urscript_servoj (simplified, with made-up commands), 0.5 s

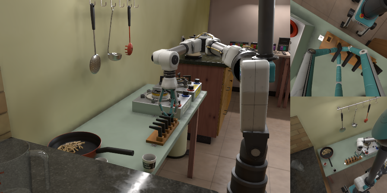R joints 111 59 -108 123 -84 83 157, 396 -191 852, -5 1 -100, 8 100 0, 11, tips 0 -10 198, 11 7 200, -11 7 200. Torso joints 262. Camera 142 1017 1357, 29 -90 -31, -95 -31 1
servoj([1.9333, 1.0270, -1.8839, 2.1398, -1.4720, 1.4411, 2.7357])
rq_move(239)
set_thumb([0.000, -0.010, 0.198])
set_index([0.011, 0.007, 0.200])
set_middle([-0.011, 0.007, 0.200])
set_torso([0.262])

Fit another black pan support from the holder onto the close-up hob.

servoj([1.9738, 1.0381, -1.8546, 2.1392, -1.4221, 1.4900, 2.7065])
rq_move(236)
set_thumb([0.000, 0.013, 0.188])
set_index([0.001, -0.013, 0.193])
set_middle([0.000, -0.013, 0.193])
